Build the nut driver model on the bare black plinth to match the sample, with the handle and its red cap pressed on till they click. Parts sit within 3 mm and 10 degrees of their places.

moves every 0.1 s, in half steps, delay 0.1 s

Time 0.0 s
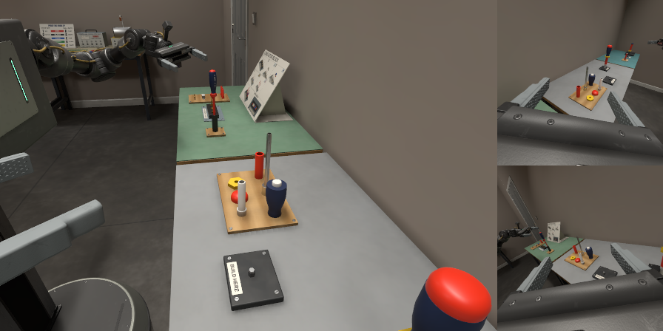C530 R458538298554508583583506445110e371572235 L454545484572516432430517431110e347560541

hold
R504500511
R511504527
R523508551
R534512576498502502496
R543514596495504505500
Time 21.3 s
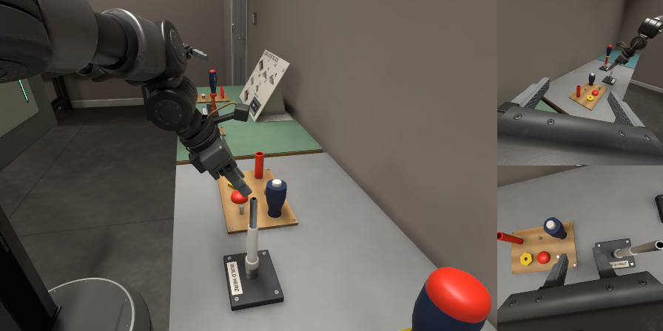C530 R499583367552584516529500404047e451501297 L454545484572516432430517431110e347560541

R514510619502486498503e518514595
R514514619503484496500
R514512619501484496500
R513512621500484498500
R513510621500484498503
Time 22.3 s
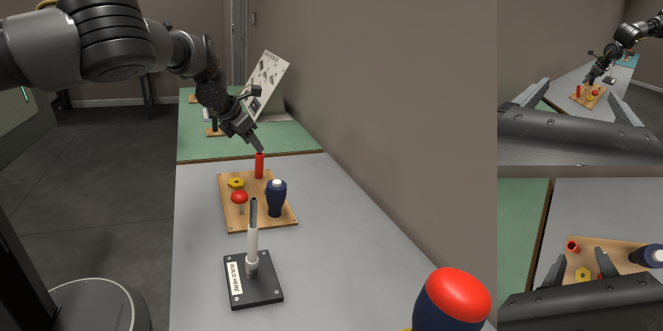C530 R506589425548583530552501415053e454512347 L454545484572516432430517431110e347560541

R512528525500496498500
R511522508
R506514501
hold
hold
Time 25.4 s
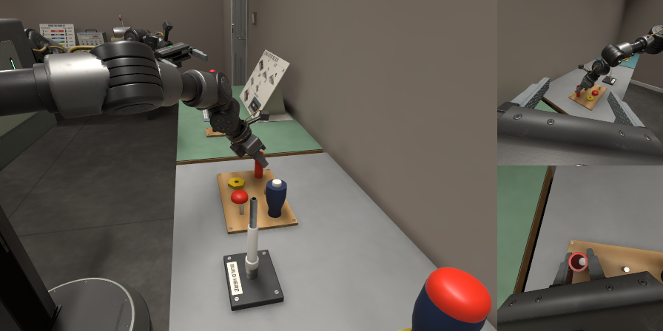C530 R512607433548582531554500416025e451529361 L454545484572516432430517431110e347560541

R501412496
R500400478500502500500
R496402456500506500500
R495414430500510500500
R495426409500512500500e510432418
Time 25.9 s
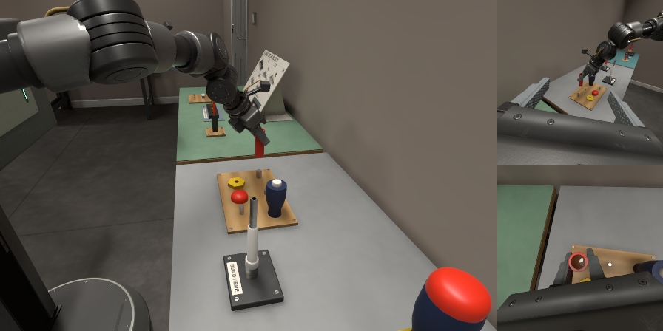C530 R512585428549582529552500414025e452514355 L454545484571516432430517431110e347560541

R495440397500514502500e507442410
R494448391500516502500e504448407
R494456391500516502500e500456406
R495456389500516500500e494458403
R493456387500516502500
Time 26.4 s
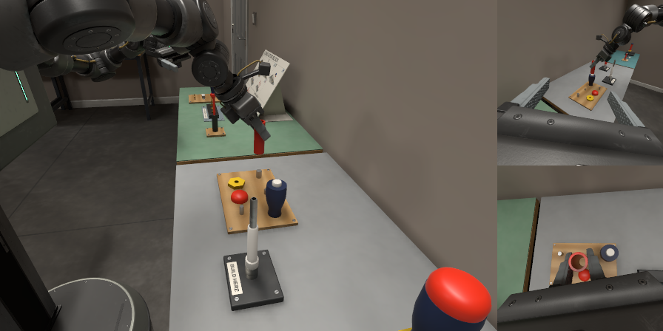C530 R511571402553582523540500409025e454500332 L454545484571516432430517431110e347560541

R493456387500516502500
R493456389500516502500
R495456389500516500500
R495456387500516500500
R493460387498514502500e469474417
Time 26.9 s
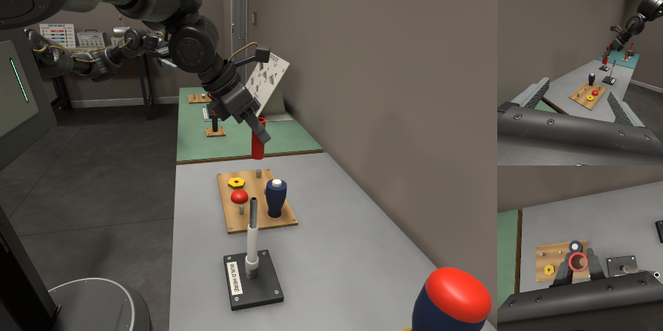C530 R509560374555582516528501404025e450492309 L454545484571516432430517431110e347560541

R493464387500514502500e465476416
R493468387500512502500
R494482395
R493496407
R495508432
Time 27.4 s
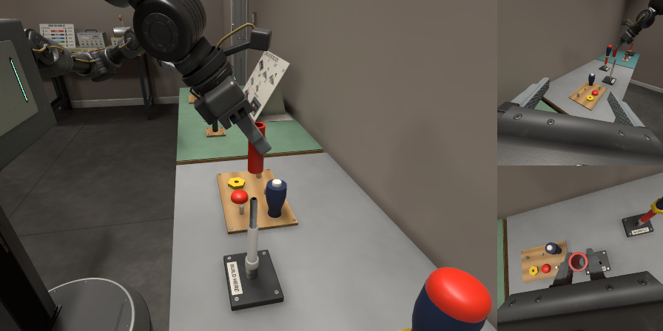C530 R507552347556582511519501402025e441488287 L454545484571516432430517431110e347560541

R498514459
R499518484
R499518496
hold
R500504500
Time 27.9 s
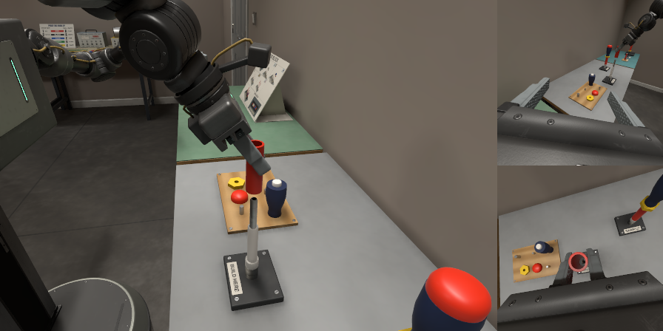C530 R507556339556582511519500402025e439491279 L454545484572516432430517431110e347560541

hold
hold
hold
R500510500
R500520500498502498500
R500522500
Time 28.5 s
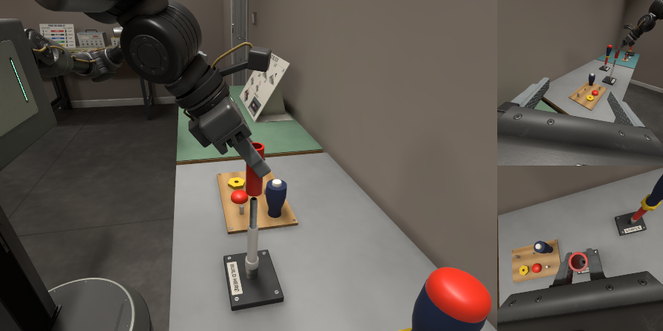C530 R507557339556582511519500402025e439492278 L454545484572516432430517431110e347560541

R500520500
R500526500
R500536500e506514499
R500550500e509522498
R500560498e513530498
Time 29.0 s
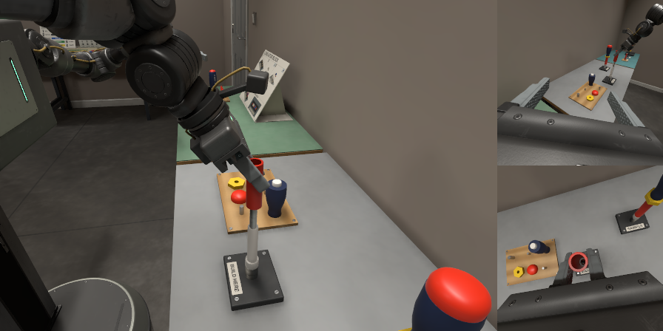C530 R507565339557582510518499402025e441495279 L454545484572516432430517431110e347560541

R500554498
R500540500
R498524500
R498522500
R500534500
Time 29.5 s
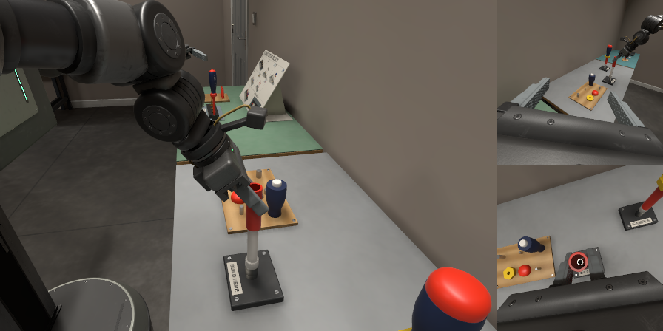C530 R507576339557582510518500402025e444501279 L454545484572516432430517431110e347560541

R500552500
R500564500
R500566500
R500560500
R498550500e508526502
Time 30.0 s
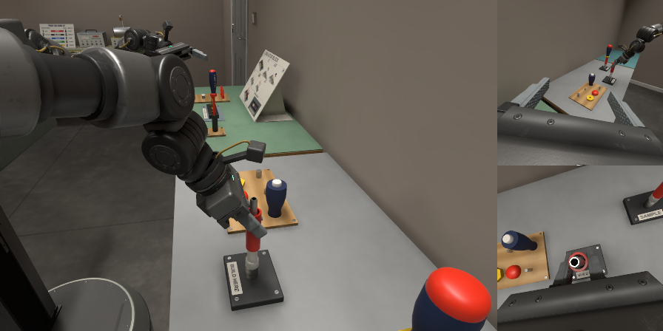C530 R507590339556582510518499402025e446509279 L454545484572516432430517431110e347560541

R498536500
R500522500
R500510500
hold
hold
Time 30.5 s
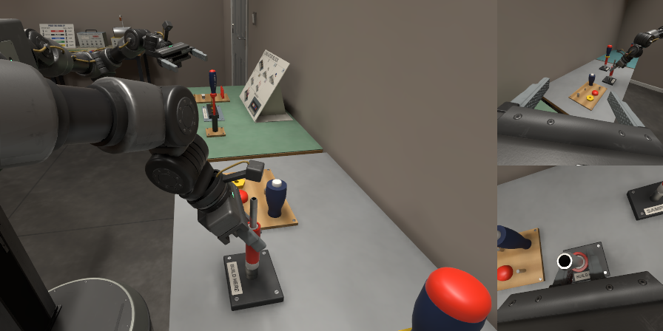C530 R507596339557582510518500402025e448514279 L454545484572516432430517431110e347560541

R500502500500500502514
hold
hold
hold
R492490498500500500511
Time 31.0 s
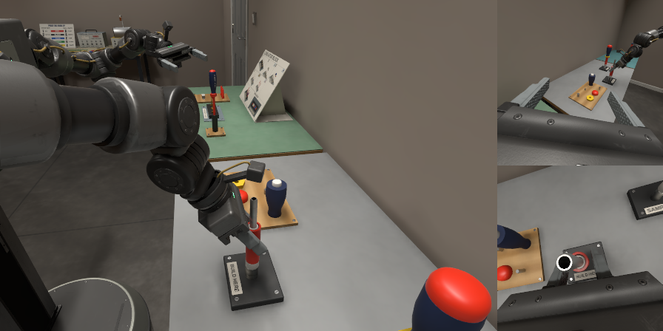C530 R507597339556582510518500402039e448514279 L454545484572516432430517431110e347560541

R482476497
R469454494
R454432493500498500500
R452432507500492500500
R459454533500484500500
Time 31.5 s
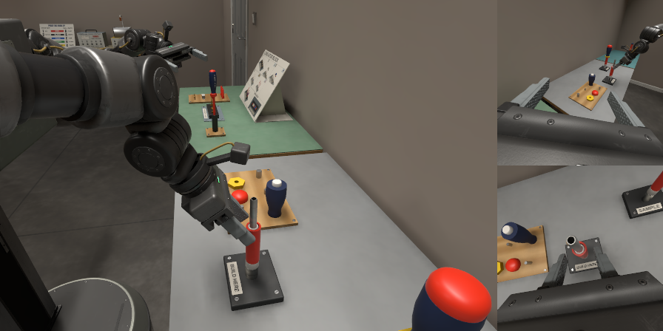C530 R500586338556582511519500402050e445509276 L454545484571516432430517431110e347560541

R474486562500474502505e506484522
R490512586500464502500e520502536
R496526597500460500507
R496530603500458500500
R496530603500458500503
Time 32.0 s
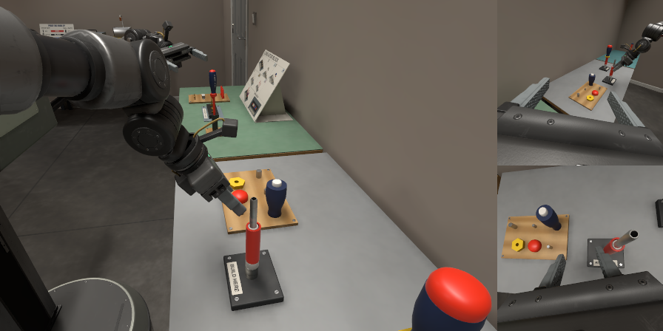C530 R495586357551582525545499410057e447506282 L454545484572516432430517431110e347560541

R494530603500456500500
R495530603500456500500e526526554
R495530603500458500500e525524560
R495530601500458500505e523526561
R495530601502458502500e520530563
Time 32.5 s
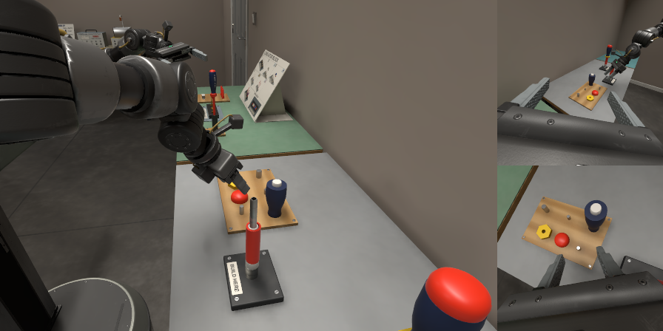C530 R494594382538583541574499433065e454513296 L454545484572516432430517431110e347560541

R495532601502458502500e519530571
R495532599500458500500
R494530595500458500504
R492528592500460500500
R495530578500468500500
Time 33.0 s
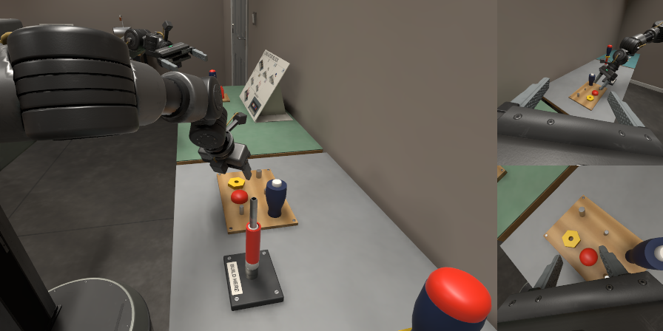C530 R493602407520583552593500464069e459520315 L454545484572516432430517431110e347560541

R498534555500480500500
R500534533502490500500
R501526515
R501516504500500498500
hold
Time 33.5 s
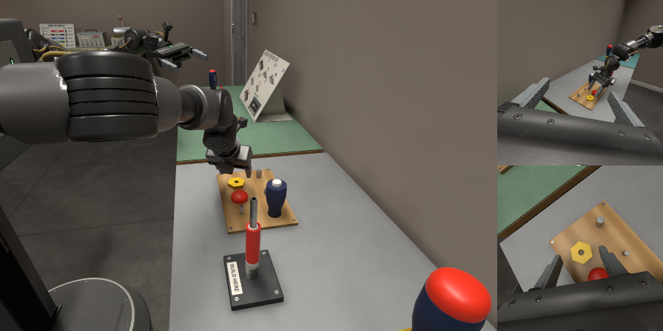C530 R492609418512583554597500477069e460527327 L454545484572516432430517431110e347560541

hold
hold
hold
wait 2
R501512504
R502526509500500500495
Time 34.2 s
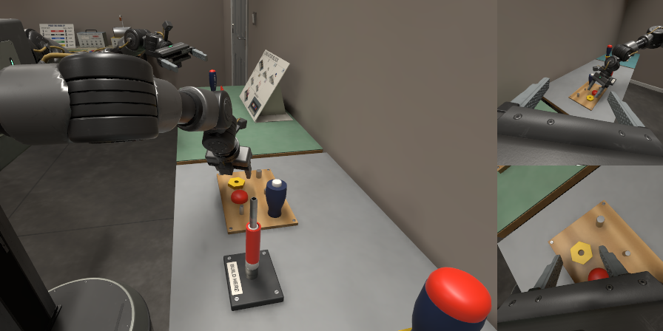C530 R492609418513583554597500477069e460528328 L454545484572516432430517431110e347560541

R504536511
R504536511500500500489
R502530509
R499520506
R500510502
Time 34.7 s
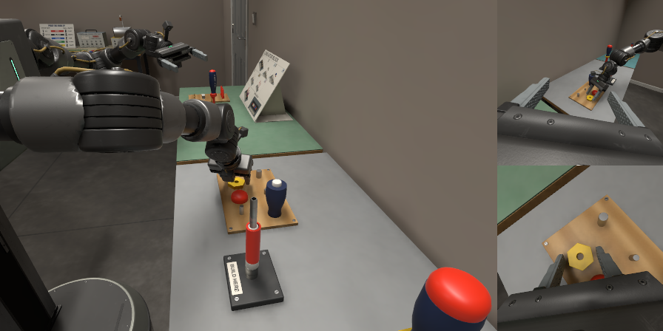C530 R493617421513583554597500477058e459533332 L454545484572516432430517431110e347560541

hold
R500500500
R500500500500500500460
R500500500500500500460
R500500500500500500460
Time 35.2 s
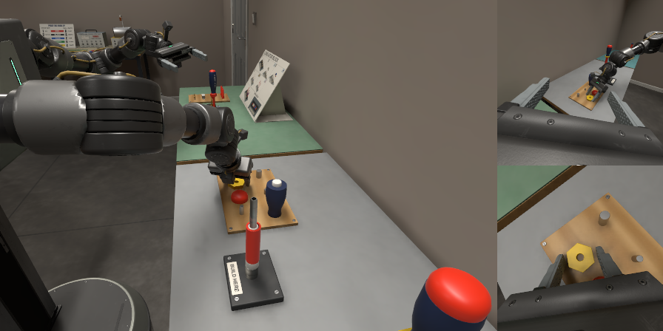C530 R493618421513583554597500477056e459534332 L454545484572516432430517431110e347560541

R500500500500500500490
R500500500500500500490
R500500500500500500490
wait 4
R500482500
R500462500
R500430498
R501408494500502502500
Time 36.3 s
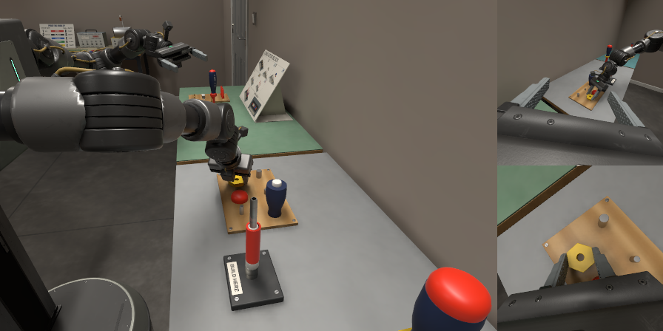C530 R493615421513583554597500477045e459532332 L454545484572516432430517431110e347560541

R504394478500510502500e495422471
R506394456500522500500
R511412433500532500500
R513430421500538500500
R516446416500542500500
